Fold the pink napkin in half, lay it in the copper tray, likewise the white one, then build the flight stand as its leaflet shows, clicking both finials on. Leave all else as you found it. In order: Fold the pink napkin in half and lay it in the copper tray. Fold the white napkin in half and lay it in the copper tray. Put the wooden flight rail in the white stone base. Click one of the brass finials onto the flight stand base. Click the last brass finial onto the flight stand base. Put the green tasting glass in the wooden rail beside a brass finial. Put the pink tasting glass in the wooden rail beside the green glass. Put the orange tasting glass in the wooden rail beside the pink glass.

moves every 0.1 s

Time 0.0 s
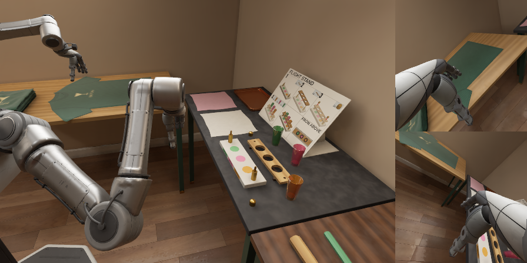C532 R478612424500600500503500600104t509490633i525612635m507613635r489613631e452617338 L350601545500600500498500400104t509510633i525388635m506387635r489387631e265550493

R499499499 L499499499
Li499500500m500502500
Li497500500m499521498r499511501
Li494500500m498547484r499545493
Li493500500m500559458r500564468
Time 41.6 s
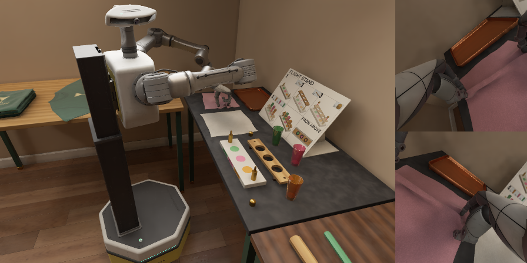C532 R539662586500600500598500517026t514523634i517583636m506547580r489543572e549583504 L532655636500600500402500481000t517460635i519450634m507452568r489453560e429578659

Rt498485499i500507499 Lt507453473
Rt498487499i500502500 Lt507453473
Rt498489499 Lt507453473
Lt507453473
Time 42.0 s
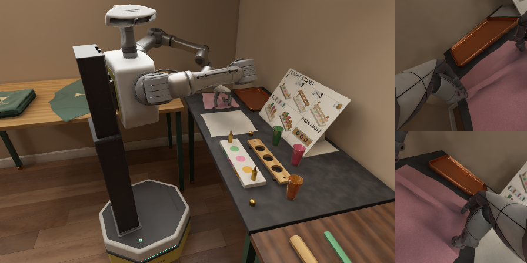C532 R539662586500600500598500517046t511507633i517590635m506547580r489543572e549583504 L532655636500600500402500481000t517460635i519450634m507452568r489453560e429578659

Rt500502500i500497500 Lt507453473
Rt501518500i501486499m500500498r500500498 Lt507453473
R500501499t503535497i503470495m501500496r500500497 Lt507453473
Rt505548489i505456487r500500497 Lt507453473
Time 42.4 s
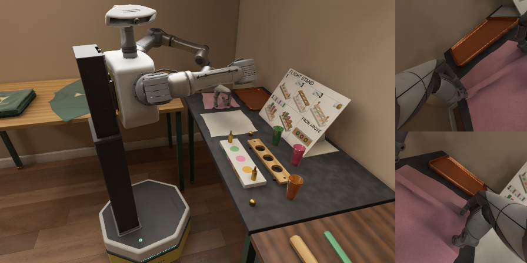C532 R539662586501600500598499518038t512511633i517584635m506547579r489543571e549583504 L532655636500600500402500481000t517460635i519450634m507452568r489453560e429578659

Rt504543488i504465487m500500497r500500497 Lt507453473
Rt501523491i501483492m500500497 Lt507453473
R499499499500499500500t499507498i499498500m500500499r500500499 Lt507453473
Rt497493503i497512505m500500502r500500503 Lt507453473
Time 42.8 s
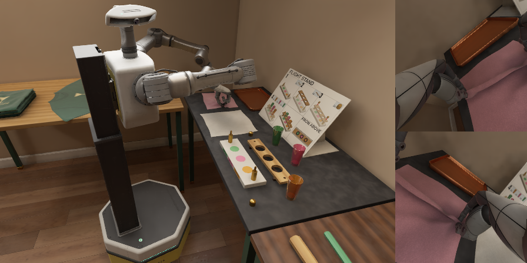C532 R539663587500600500598500518000t517540630i519556629m507547575r489543567e549584504 L532655636500600500402500481000t517460635i519450634m507452568r489453560e429578659

Rt496481504i497524506m500501504r500500504 Lt507453473
Rt497482504i497524506m500500502 Lt507453473
Rt496478503i498514503m500500503 Lt507453473
R499501498t498487501i500503501 Lt507453473
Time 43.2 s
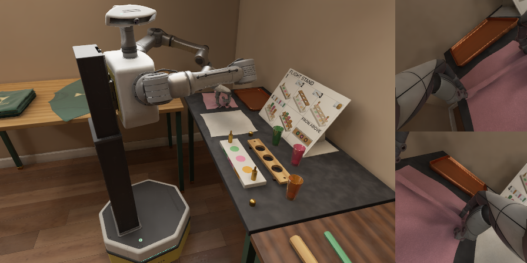C532 R539662587500600500598500518019t515527634i516577635m507547578r489543571e549583504 L532655636500600500402500481000t517460635i519450634m507452568r489453560e429578659

Rt499495500 Lt507453473
R500502498500499500500t500502500i500497500 Lt507453473
Lt507453473
Rt501504500i500496500 Lt507453473
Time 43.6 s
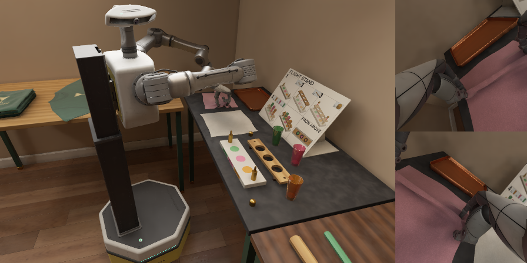C532 R539662587500600501598499519023t514522634i516577636m507547580r489543571e549583504 L532655636500600500402500481000t517460635i519450634m507452568r489453560e429578659

Rt501505500 Lt507453473
Ri500494500 Lt507453473
Lt507453473
Rt501511498i501489497m500500499 Lt507453473
R499502498499499501500t502526493i504473491m500500497r500500497 Lt507453473
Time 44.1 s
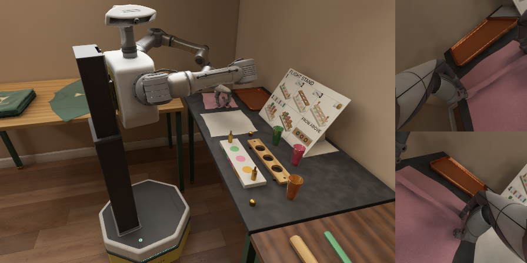C532 R539662587501600501598499519019t514526634i516575636m507547580r489543571e549583504 L532655636500600500402500481000t517460635i519450634m507452568r489453560e429578659

Rt504539484i507459481m500500496 Lt507453473
R500501499500500500500t505539482i507466482r500500497 Lt507453473
Rt503531484m500500497r500500497 Lt507453473
Rt503531484i505473485m500500497r500500497 Lt507453473
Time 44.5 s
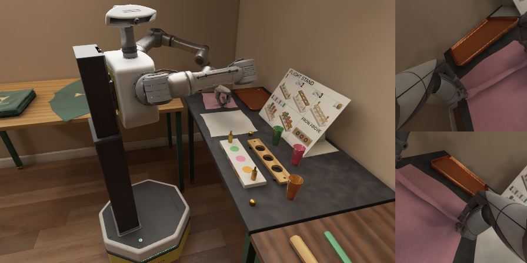C532 R539663587500600500598500520000t517541631i519556631m507547576r489543567e549584504 L532655636500600500402500481000t517460635i519450634m507452568r489453560e429578659

R499499498500499500500t504532483i506472484m500500497r500500497 Lt507453473
Rt504534483i506471483m500500497r500501497e500499500 Lt507453473
Rt504535482i506470482m500500497r500501497 Lt507453473
Rt504536481m500500497r500501497 Lt507453473
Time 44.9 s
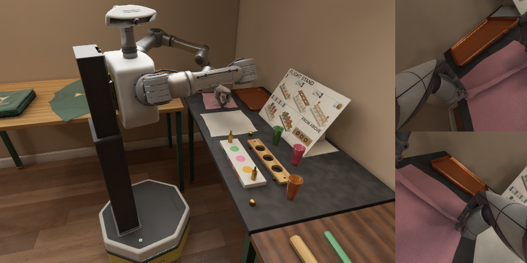C532 R539663586500600500598500521000t517540632i519556632m507548572r489544563e549583504 L532655636500600500402500481000t517460635i519450634m507452568r489453560e429578659

Rt505536481i507468481m500500497 Lt507453473
Rt505537480i507468480m500500497r500501498 Lt507453473
Rt505538480i507467480m500501498 Lt507453473
Rt505539479i507467479m500501498r499502499 Lt507453473
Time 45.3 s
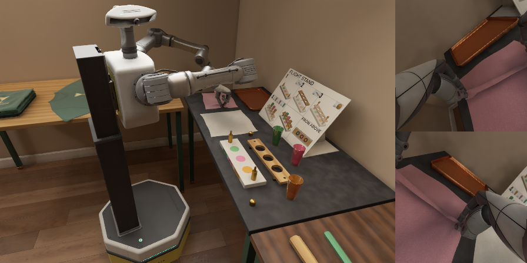C532 R539663586500600500598500521000t517540632i519555632m507548569r489545561e549583504 L532655636500600500402500481000t517460635i519450634m507452568r489453560e429578659

R500500499t505539479 L500500499t507453473
R499496499t505540478i507466478 L499505499t507453473
R499491499500501500500t505540478 L499508498t507453473
R499484499t505540479 L497503498t507453473
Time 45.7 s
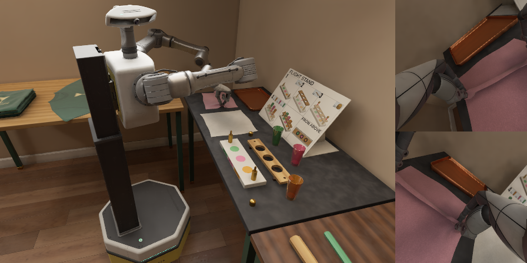C532 R538661586500600500598500520000t517540633i519555633m507549567r488547560e549582504 L532657636500600500402500481000t517460635i519450634m507452568r489453560e429579659

R500480499500501500500t505541478 L494495498t507453473
R500478498t505541478i507465477e500485498 L492487497t507453473
R499480499t505541478e500486498 L492483497t507453473
R499485499t506541478e499490500 L495484498t507453473
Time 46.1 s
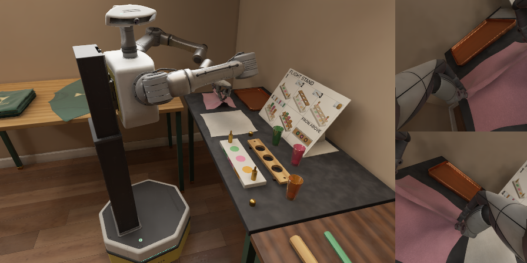C532 R538652586500600500598500520000t517540633i519555633m507549567r488547560e549576503 L529652635500600500402500481000t517460635i519450634m507452568r489453560e427576660

R500490499t506541477 L498489498t507453473
Rt506542477i508464476 Lt507453473
Rt506542477 L500498499t507453473
Rt506542477 Lt507453473
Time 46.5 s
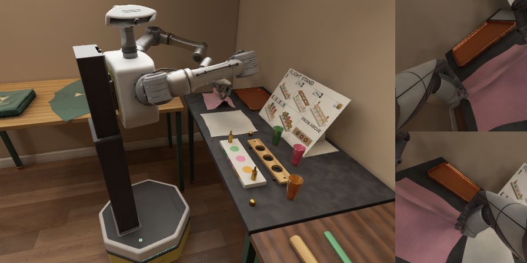C532 R539651586500600500598500519000t517540633i519555633m507549567r488547560e549575503 L529651635500600500402500481000t517460635i519450634m507452568r489453560e426575660

Rt506542477 Lt507453473
Rt506542477i508463476 Lt507453473
Rt506542477 Lt507453473
Rt506542477 Lt507453473
Rt506543476 Lt507453473i509540471
Rt506543476i508462475 Lt507453473
Rt506543476 Lt507453473
Rt506543476 Lt507453473
Rt506543476 Lt507453473
Rt506544476 Lt507453473
Rt506544476 Lt507453473
Rt506544476 Lt507453473
Rt506544475i508461474 Lt507453473
Rt506544475 Lt507453473
Rt506544475 Lt507453473
Rt506544475 Lt507453473
Rt506544475 Lt507453473
Rt506544475 Lt507453473
Rt506544475 Lt507453473
Rt506544475 Lt507453473
Rt506544475 Lt507453473
Rt506544475 Lt507453473
Rt506544475 Lt507453473
R501495500t506544475 L500494499t507453473
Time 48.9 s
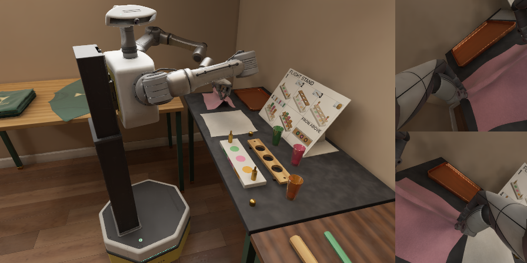C532 R539651586500600500598500519000t517540634i519555634m507549567r488547560e549575503 L529651635500600500402500481000t517460635i519449634m507452568r489453560e426575660

R503488501t506544475 L502488501t507453473
R508477504501498500500t506544475 L505478504500498500500t507453473
R514467508501496500500t506544475 L509468507500496500500t507453473
R521462512500495500500t506544475 L512461510500495500500t507453473i509541470
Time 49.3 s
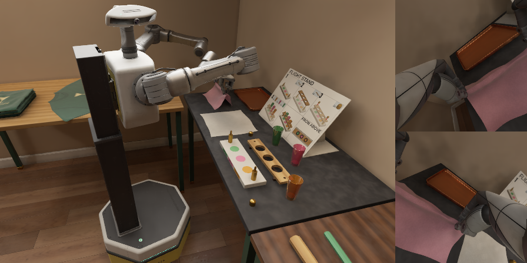C532 R542643589500600500598500522000t517540634i519555634m507549567r488547560e549570501 L531643637500600500402500478000t517459635i519449634m507452568r489453560e426572659

R526462516500494500500t506544475e497480498 L515461513500494500500t507454473
R530464519500492500500t506544475 L517465516500492500500t507454473
R533466521500492500500t506544475 L519467517500492500500t507455473
R534470522501492499500t506544475 L521469518500492500500t507455473
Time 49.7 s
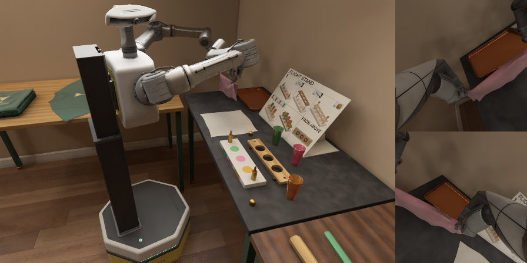C532 R556627598499600499594501533000t517540634i519555634m507549567r488547560e548563501 L539627645499600499406499467000t517458635i519447635m507452568r489453560e430568658

R535473524501492499500t506544475 L523471520501492499500t507455473
R535476526501493499500t506544475e492498516 L524475520501493499500t507455473e524493491
R534479526501495500500t506544475e489500521 L525479522501495500500t507455473
R528484522501496499500t506544475 L522484520501496500500t507455473
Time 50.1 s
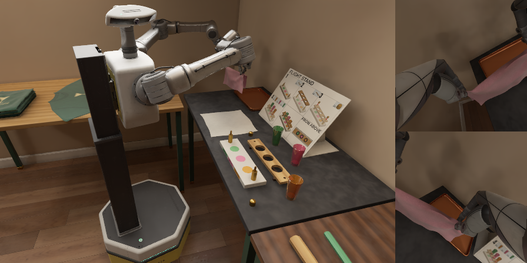C532 R570618609499600499591501541000t517541634i519555634m507549567r488547560e545562507 L549618654499600499409499459000t517458635i519447635m507452568r489453560e439565655

R520489515t506544475 L517490514t507455473
R511494508t506544475 L509494507t507455473
Rt506544475 L503496502t507455473
Rt506544475 Lt507455473
